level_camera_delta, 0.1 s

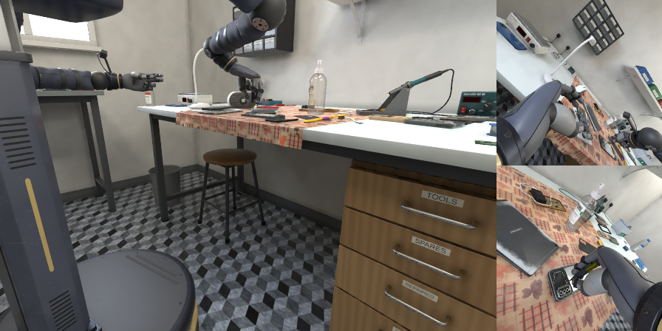R 15 39 963, 15 99 1, 99 -15 -1, 3, tips 15 37 124, 25 56 126, 6 55 125, -10 42 57, -22 41 52. L -382 -48 1110, 97 0 -24, -24 0 -97, 35, tips 15 -22 124, 24 -72 125, 6 -72 125, -10 -40 66, -22 -39 59. Base. Camera 856, 0 29 96, 100 0 0

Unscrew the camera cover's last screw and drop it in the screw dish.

R500500500500500500497t501507498i498494498m500498499r500501499l500501499 L500500500500500500499t500500500i500500500m500500500r500500500l500500499 B500500500
